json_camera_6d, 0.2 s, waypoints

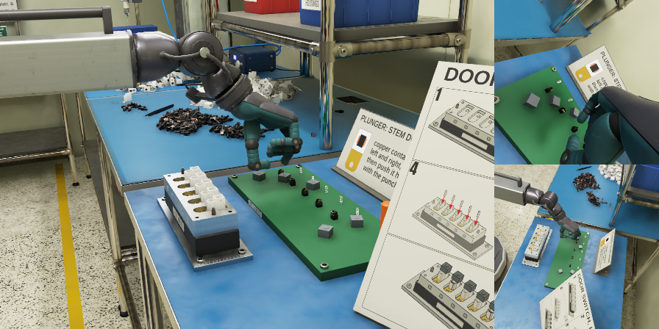R 50 8 900, 17 98 6, 89 -18 43, 7, tips 18 30 104, 18 67 105, 7 36 87, -8 31 78, -18 32 70. Base. Camera 368, -4 -94 -34
{"arm": {"position": [0.050, 0.008, 0.900], "rotation": [-0.433, 0.023, 0.901, 0.885, -0.179, 0.430], "gripper": 0.007, "thumb": [0.018, 0.030, 0.104], "index": [0.018, 0.067, 0.105], "middle": [0.007, 0.036, 0.087], "ring": [-0.008, 0.031, 0.078], "little": [-0.018, 0.032, 0.070]}, "base": [0.000, 0.000, 0.000]}

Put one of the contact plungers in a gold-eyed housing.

{"arm": {"position": [0.076, 0.013, 0.927], "rotation": [-0.274, 0.026, 0.961, 0.952, -0.135, 0.275], "gripper": 0.007, "thumb": [0.018, 0.027, 0.104], "index": [0.018, 0.064, 0.104], "middle": [0.007, 0.036, 0.086], "ring": [-0.008, 0.031, 0.077], "little": [-0.018, 0.033, 0.070]}, "base": [0.000, 0.000, 0.000]}
